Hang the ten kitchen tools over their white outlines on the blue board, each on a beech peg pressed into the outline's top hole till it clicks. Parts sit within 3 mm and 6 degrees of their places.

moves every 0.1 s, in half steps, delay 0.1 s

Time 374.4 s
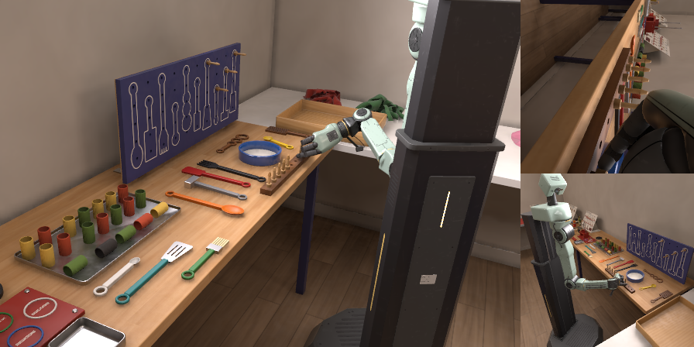C525 R552678679429556542448497415006t522538649i521572650m508553577r487551568e628657601

Rt500493499i499508500m500500502r500499503
Rt499493499i499509500r500499506
Rt498496500m500499508r500499506
Rm500500506r500499506
Rm500500504r500498505
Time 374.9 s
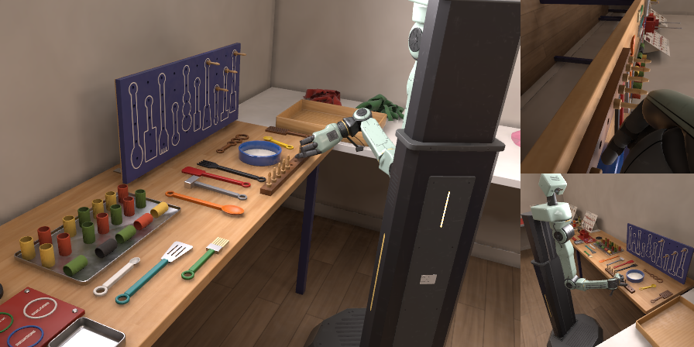C525 R552678679429556542448497415018t520530649i520582650m508552584r487550575e628657601

Rm499500503
Rr500499502
Rm500500503
Rm500500503r500500501
hold
R502498499t500502500m500500502
R511488495t500504500i500496500
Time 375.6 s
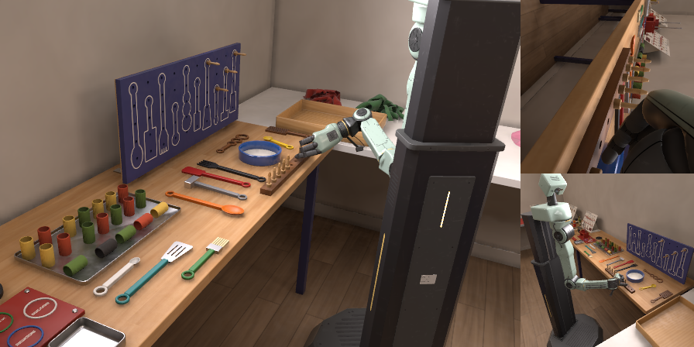C525 R552678679429556542448497415017t520531649i520582650m508552589r487548580e628657601

R521474487t500504499i500497499m500501500r500500499
R530462482t500501500i499500500r500501500
R535456479497502499500i500499500r500500501
R526456483489512493500t500503500i501497500r500500499
R514456491479524488500t499500500i500500501m500500501r500499500
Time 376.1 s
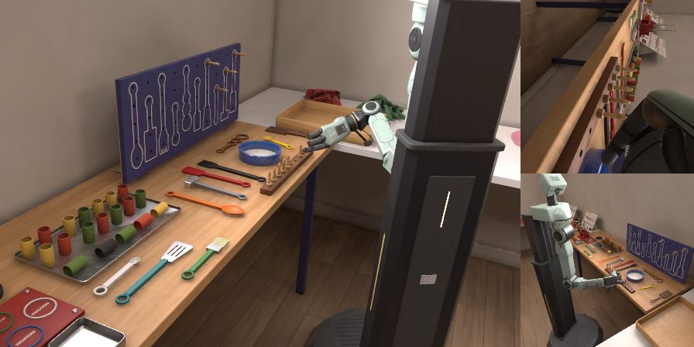C525 R559668674432559543444495417013t520534649i521579650m508553589r487548580e629657597

R501462502472534484500t500501500i499500500
R492470509466540484500t499499500i499500500r500500501
R485476511464544484500t500499500i500499500
R481478514464546484500
R481478514462546487500
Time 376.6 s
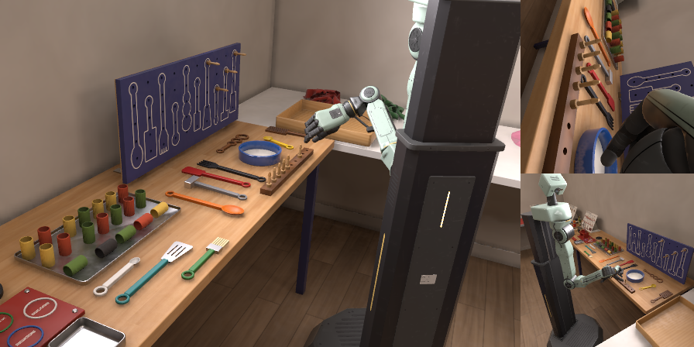C525 R558661677459582541416484448013t519534649i520579650m508553590r487548580e628657601

R481482514462546487500
R481484514465548488500
R481486512467550489500
R480488510467550489500
R478488511467550489500
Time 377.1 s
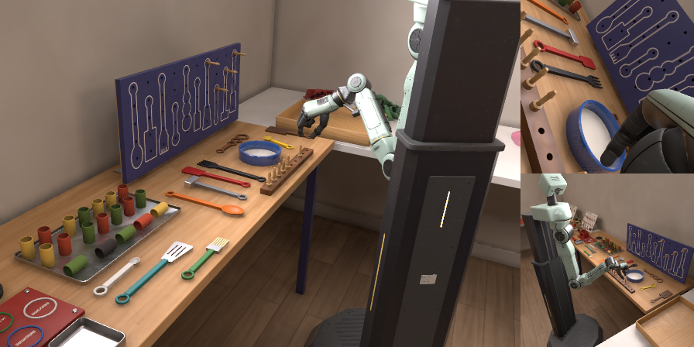C525 R554658679485596523401485497013t519534649i520579650m508553590r487548580e623656610

R481494512470550491500
R483500512474546489500
R483510507478540490500
R487520504483532493500
R492528502491518497500
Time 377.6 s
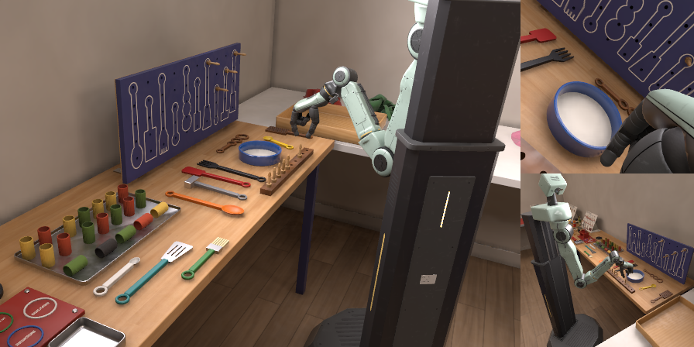C525 R550660681499600502408499539013t519534649i520579650m508553590r487548580e618655616

R498528501497508499500
R502518499500502500500
hold
hold
R497510499
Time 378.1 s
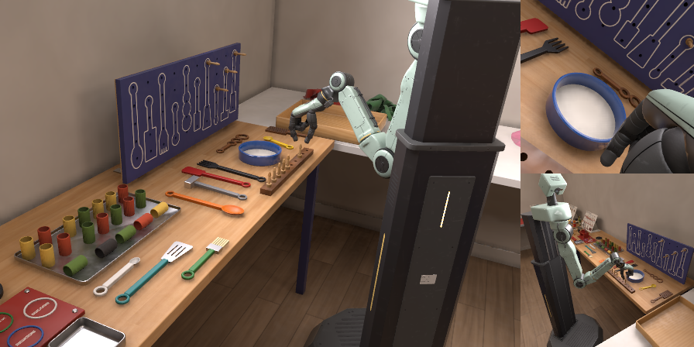C525 R550664681500600500409500542013t519534649i520579650m508553590r487548580e619656615

R497522497
R499534498
R502540499
R500538500
R500534500
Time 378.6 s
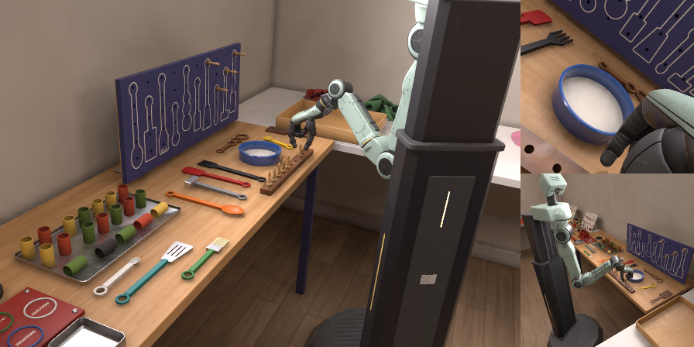C525 R549672681500600500409500542013t519534649i520579650m508553590r487548580e621656610

R499526498
R500514500t500501500i500498500
R500504500t500505500i501494500
R500502500
Rt500504500i501494500
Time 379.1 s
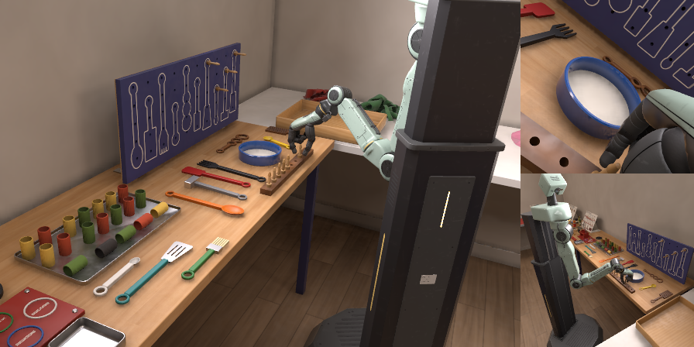C525 R549676681500600500409500542007t520538649i521574650m508553590r487548580e622657609

Rt500504500i500494500
Rt500504500i500495500
Rt500504500i501494500
Rt500504500i501494500
Rt500501500i500498500
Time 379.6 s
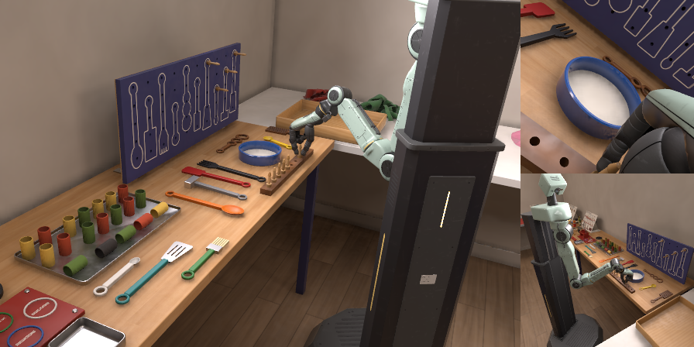C525 R549676681500600500409500542000t520542649i522567651m508553590r487548580e623657609

Rt500505498i501494497m500500499r500500499
Rt501511496i502489495m500499496r500500496
Rt501514495i502486494
Ri502487495m500500496r500500496
Rm500500496r500500497
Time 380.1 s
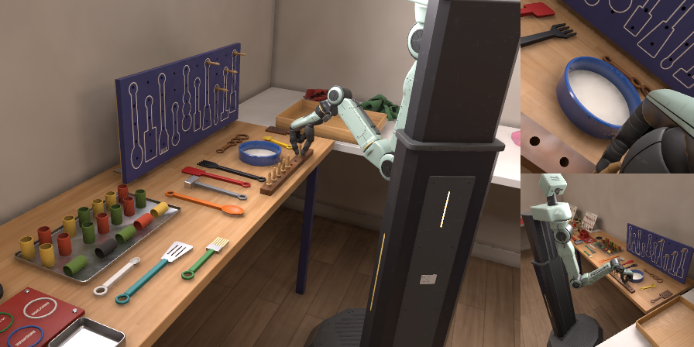C525 R549676681500600500409500542000t519544648i522566650m508552586r487548576e623657609

R500496500m500500496r500500497
R500486500m500500496r500500497
R500472500m500500496r500501497
R496462499503502503500
R487456500506504506500t502513496m500500496r500501497
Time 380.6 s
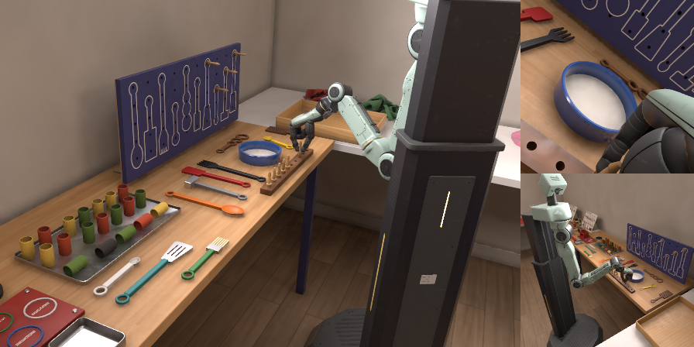C525 R549671681499600501410498543000t519544648i522566650m508552579r487549571e622656610

R468450504513508515500
R445448507520512525500
R427448508526514536500m500502499r500501498
R415446510530514541500
R413450510530512543500
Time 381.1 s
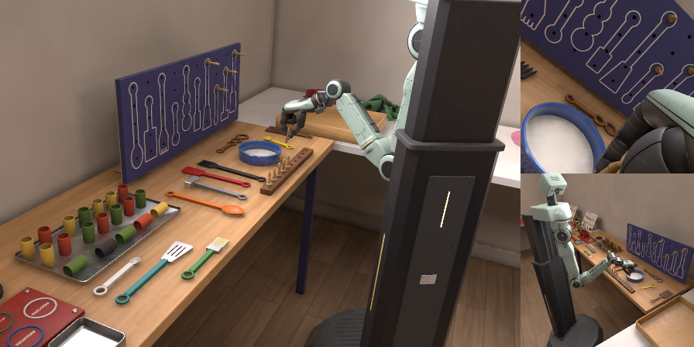C525 R532656684475594522419468549000t519544648i522566650m508554576r487550568e622657607

R416454512528510544500r500501500
R418458513528508542500
R419462511528506542500
R421462510526502542500
R424464511526500542500
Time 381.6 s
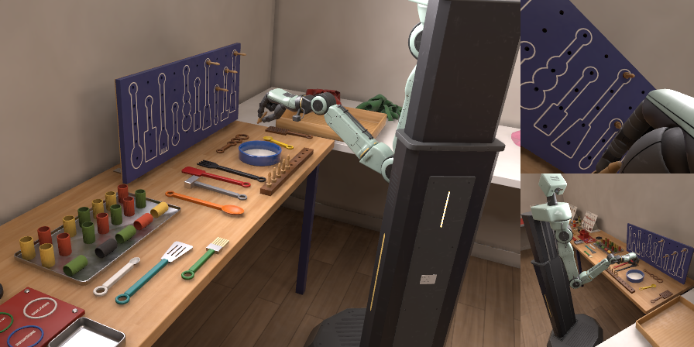C525 R508643688446571545442430540000t519544648i522566650m508554576r487551568e622657605

R426464513526498542500
R428466512523494541500
R430466511521492542500
R431466515521490542500
R431466515519488540500
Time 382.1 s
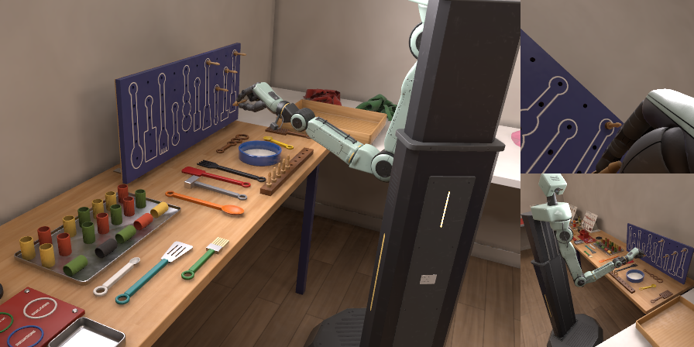C525 R488632693423534554472406520000t519544648i522566650m508554576r487551568e612655611

R433468515518488538500
R435468514519486534500
R440470515518486530500
R446474515516486524500
R454482514512488517500
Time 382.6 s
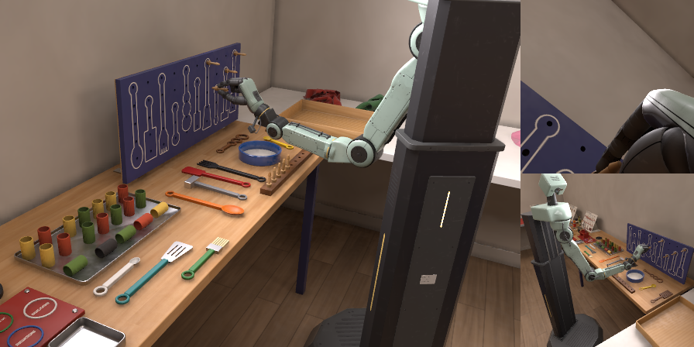C525 R470622696411500546501400501000t519544648i522566650m508554576r487551568e593648625

R463490516507490510500
R471496515504494505500t503513496
R476498512
R483500507
hold
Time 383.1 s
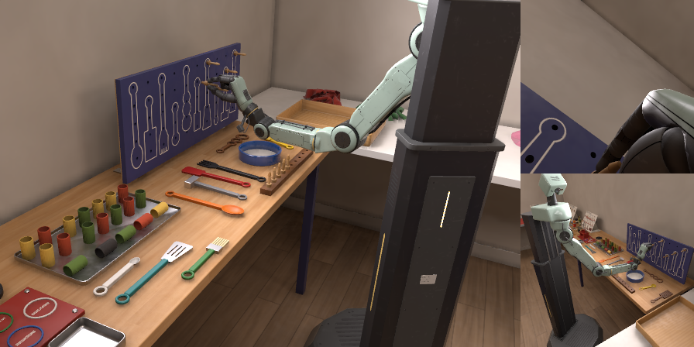C525 R462620700409493542506400498000t520543648i522566650m508554576r487551568e583641632

R500500500
hold
hold
R492502502
R487504504
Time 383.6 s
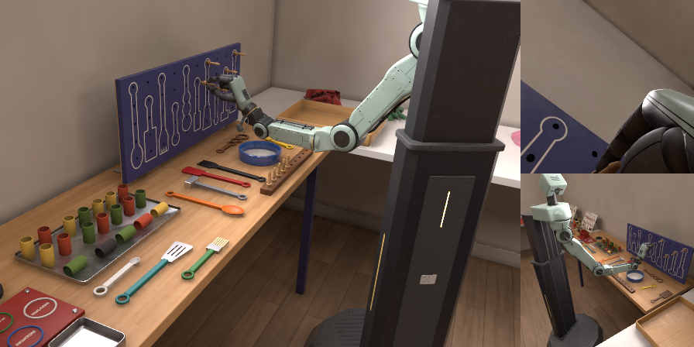C525 R461621700409494542506400498000t520543648i522566650m508554576r487551568e583640633

R487502504
R489500505
R492498507
R494496506
R495496506
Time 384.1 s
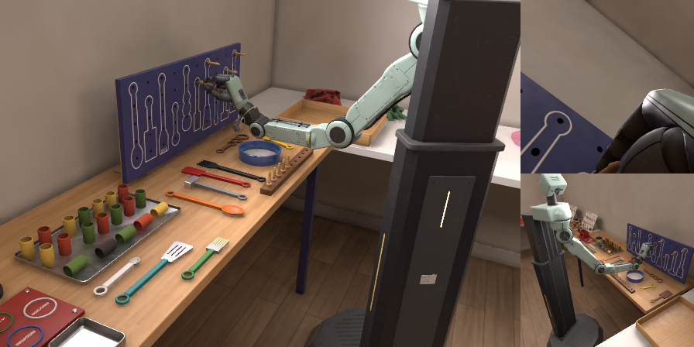C525 R458621702409494542506400498000t520543648i522566650m508554576r487551568e579638635

R495498504
R492500502
R492500502
R494500502
hold
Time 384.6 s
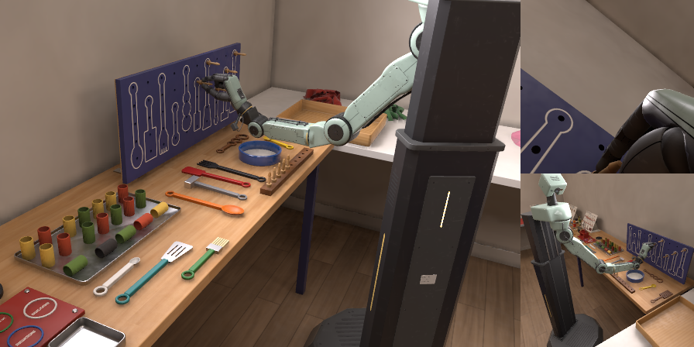C525 R457621702409494542506400498000t520543648i522566650m508554576r487551568e578637635

hold
R491500505
R483500507
R476500510
R472500511
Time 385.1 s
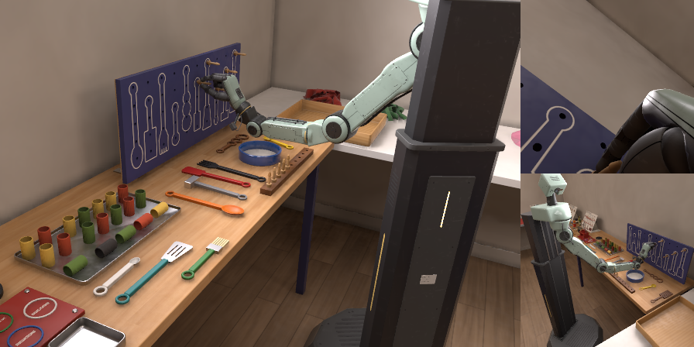C525 R455621703409493542506400498000t520544648i522566650m508554576r487551568e575634637

R472500511
R476500510t501512496i502487495
R478500509
R482500508
R489502505
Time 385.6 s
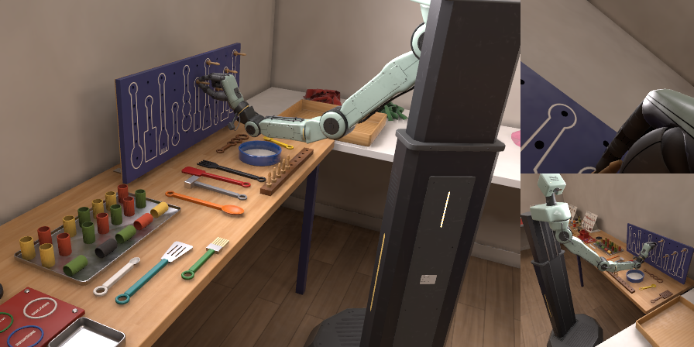C525 R454620704409494542506400498000t520543648i522565650m508554576r487551568e574633638

R496502501
R500500500
R504500499
hold
hold
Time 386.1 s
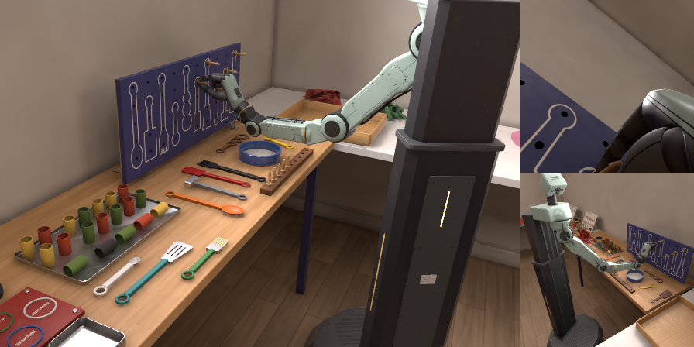C525 R455620703409494542506400498000t520543648i522565650m508554576r487551568e575634637

Rt501510498i502490497
Rt500503499i500497499
Rt500499500i500501500
hold
Rt500499500
Ri500501500
Rt500497500i499503500
Rt500493500i498509500m500499503r500499503
Rt500493500i498510500m500499504r500498507
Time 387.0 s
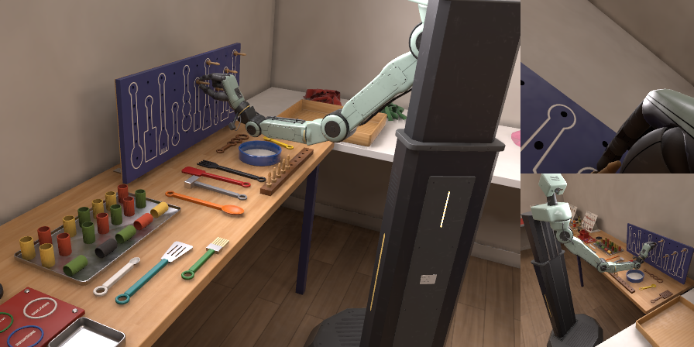C525 R455621703409494542506400498005t519538648i521571650m508554577r487551568e576634637

Ri499507500m500498509r500497508
Rt500499500m500500506r500499507
Ri500501500m500502505r500499505
R502500499m500500503r500500503
R509500495m500500503
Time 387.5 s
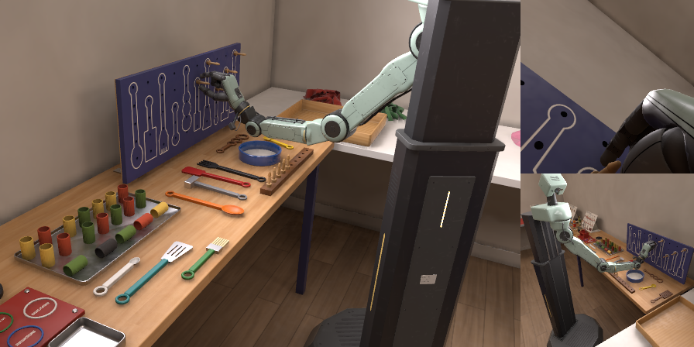C525 R455620703409494542506400498013t519534648i521578650m508554586r487548579e576634637

R520500490r500500501
R535500485m499500502
R548500479
R554502473497504497500
R555504468493506492500
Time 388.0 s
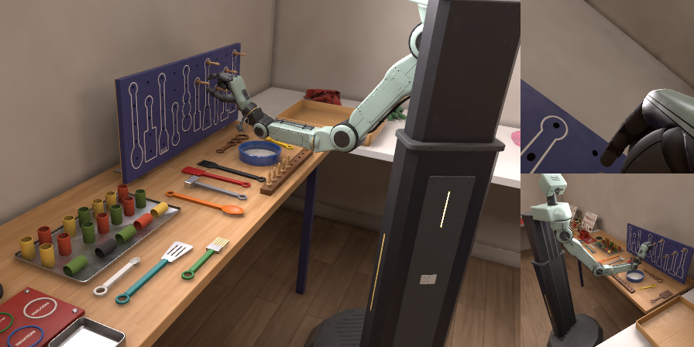C525 R465621698410496543504400499012t519534648i521578650m508553589r487548580e587644629

R552510465491508486500
R547516464490510480500
R545520463486510475500
R546522460484510469500
R542520466489508472500
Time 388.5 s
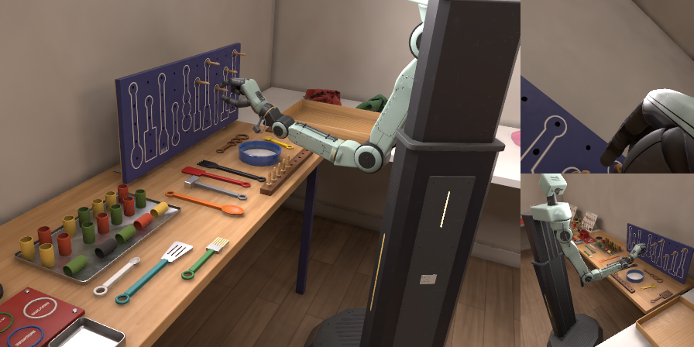C525 R478627689416521550483402512012t519534648i521578650m507553589r487548580e606654615

R531516473493504479500
R524514482492502482500
R522514485492502482500
R525512480492502482500
R535516472490502476500
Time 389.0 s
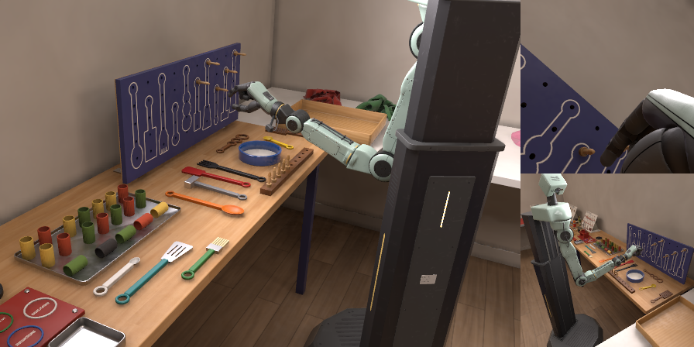C525 R486631682423540550465408520012t519534648i521578650m507553589r487548580e615656608

R546522467487500466500
R553526462486498461500
R557528461483496459500
R559530461481494458500
R561530462481492458500
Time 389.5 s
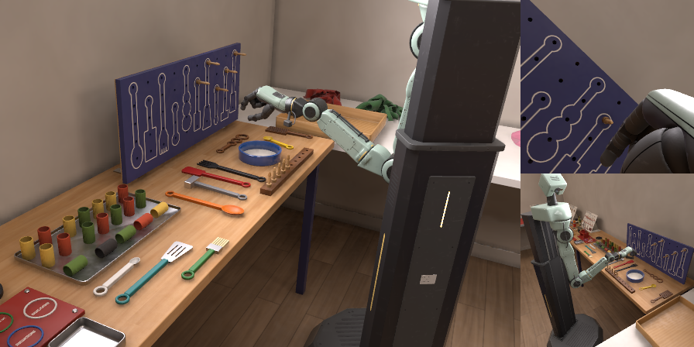C525 R502640671442571540435430531012t519534648i521578650m507553589r487548580e623657603

R562530464481488458500
R565530465481486458500
R565530465481484458500
R568534464480482456500
R572538463477480453500
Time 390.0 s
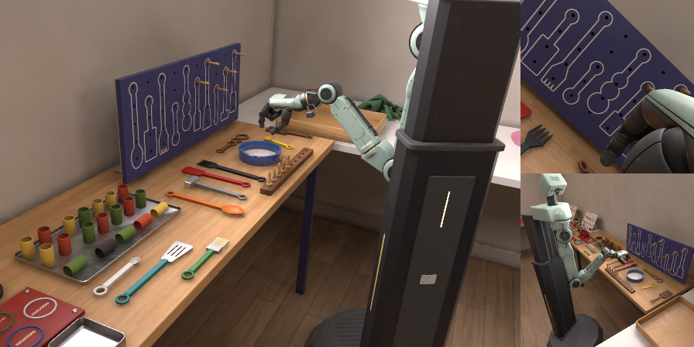C525 R521650660470594519411466529012t519534648i521578650m507553589r487548580e623657604

R570542468476478455500
R559542473479480460500
R543544482484484467500
R520540492490492480500
R504530501
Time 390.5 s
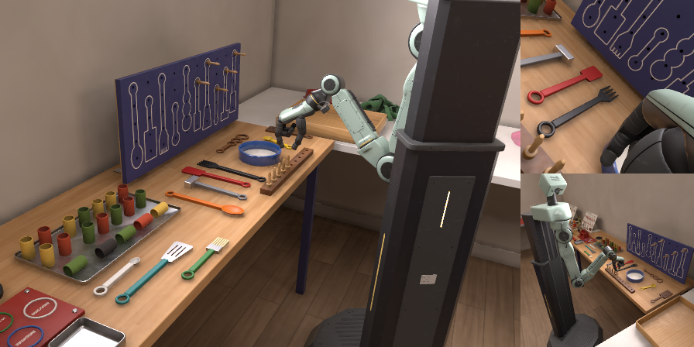C525 R536662652499600501401499517012t519534648i521578650m507553589r487548580e620656607

R499516503497500499500
hold
R500500500
hold
R500502500
R501510502
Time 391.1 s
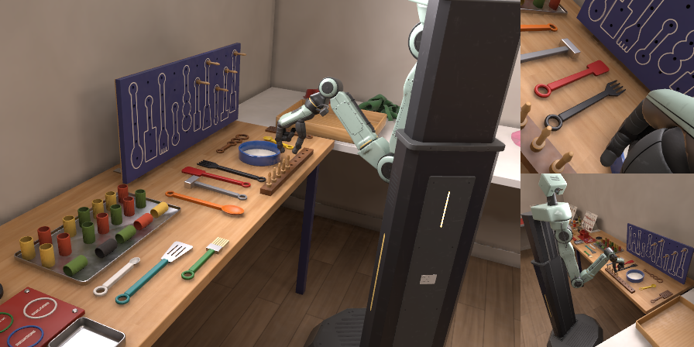C525 R536664652500600500401500517012t519534648i521578650m507553589r487548580e620657607

R501522502
R500534500
R500542500
R500540500
R500532500
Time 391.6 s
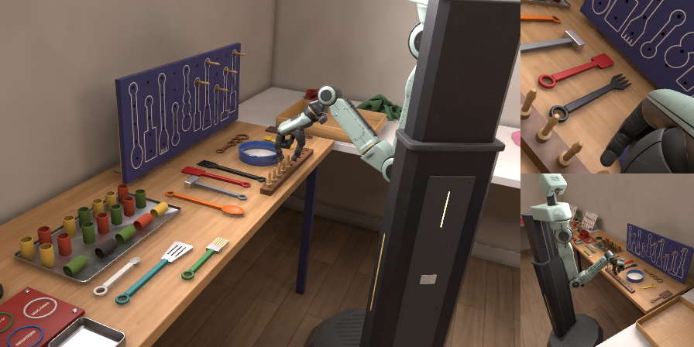C525 R536673652500600500401500517012t519534648i521578650m507553589r487548580e624657604

R500522500
R500512500t500501500i500498500
Rt500504500i500495500
hold
R500500500t500503500i500495500
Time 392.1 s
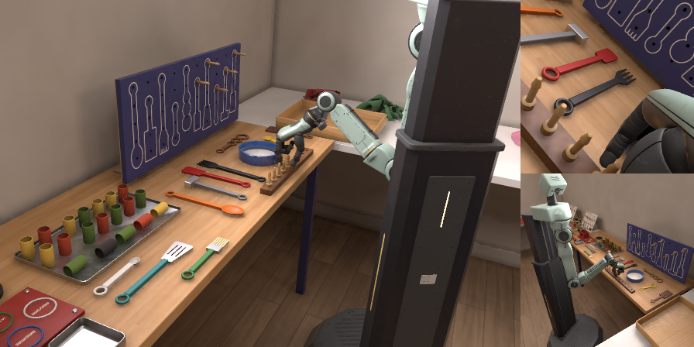C525 R536676652500600500401500517007t519537648i521575650m507553589r487548580e626657603

Rt500503500i501495500
Rt500503500i501495500
Rt500503500i501495500
Rt500503500i500495500
Rt500503500i500495500
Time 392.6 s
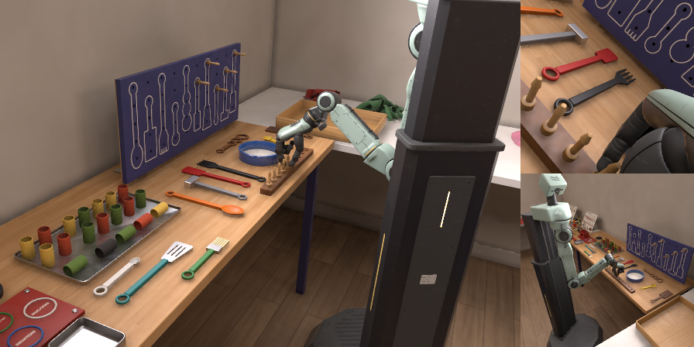C525 R536676652500600500401500517000t520541648i522568651m507553589r487548580e626657602

Rt500499500i500497500
Rt500505499i501494498r500500499
Rt501510497i502489496m501500496r500500496
Rt501515495i502487494
Rt502514496i502488495m500500496r500500496
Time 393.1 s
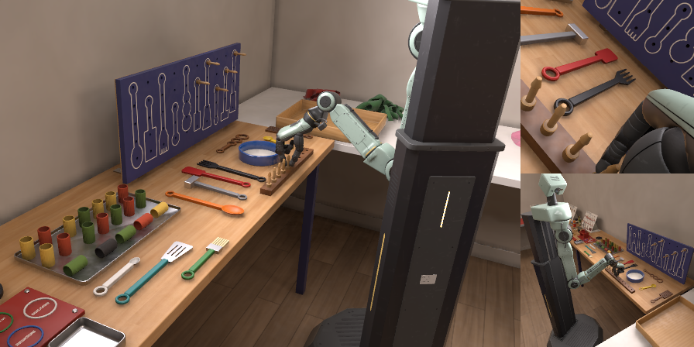C525 R536676652500600500401500517000t519542648i522565650m508553586r487548576e626657602

R500496500t502514496i502487495m500500496r500500497
R500482500m500500496r500500497
R501468502i502486495m500500496r500500497
R497460505502500506500m500500496r500501497
R487454512502504514500
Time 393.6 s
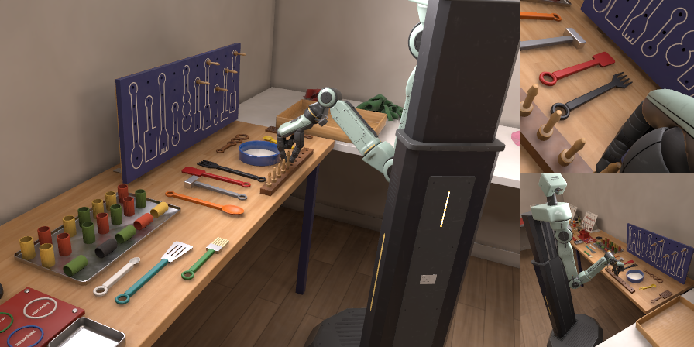C525 R536670653498600501402498517000t519543648i522565650m508553580r487549572e624657604

R469448520502506527500m500500497r500501497
R449442524502508539500
R432438530501512550500m500501498r500501498
R424436532501514558500
R422438531501514558500t503513496r500502499
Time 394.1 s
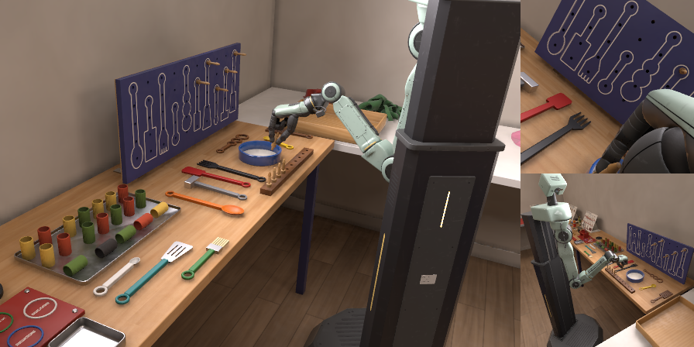C525 R519653660461592504412461526000t519543648i522565650m508554576r487550568e624657605

R423442528501514556500
R424442526501514556500
R427444527499514557500
R426444525500516554500
R428444525499518551500
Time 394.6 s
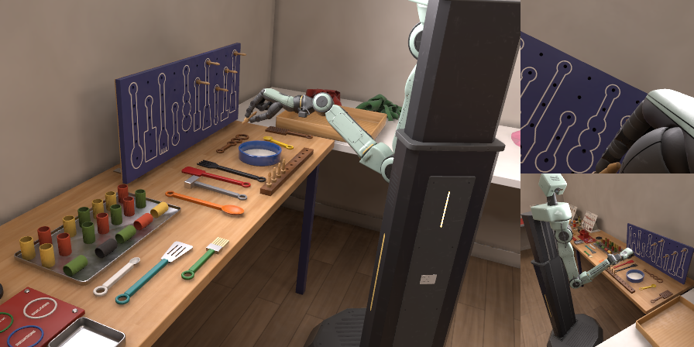C525 R497636669422562512445424535000t519543648i522565650m508554576r487552568e622657606

R427444521498518549500
R426446519498518549500
R426446519500520548500
R426444519500522546500
R426444517499522544500
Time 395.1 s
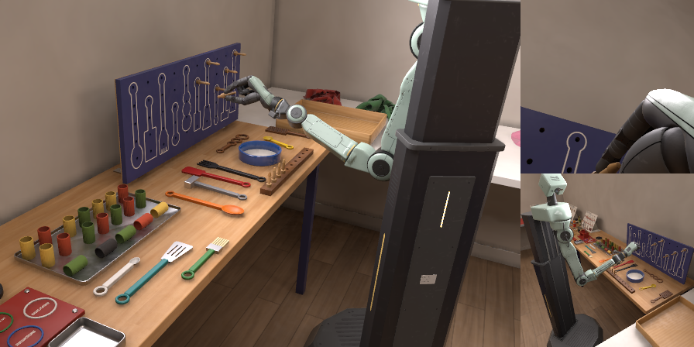C525 R476619676407523527490410541000t519543648i522565650m508554576r487552568e608654611

R423448516496522541500
R423452516495522539500
R434464517496520528500
R446478515497514518500
R460488513497508509500
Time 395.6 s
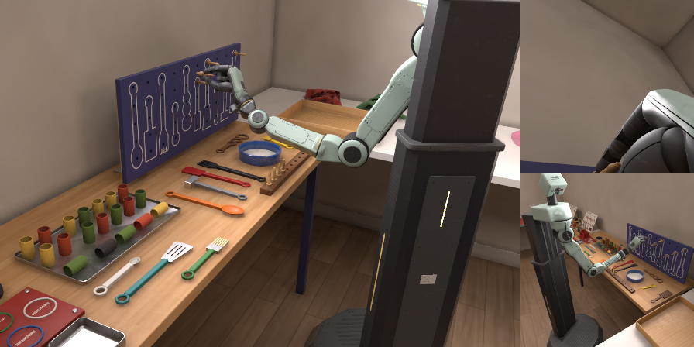C525 R458606681410495544525413543000t519543648i522565650m508554576r487552568e584645617

R472494511
R485500505
R494500502
hold
hold
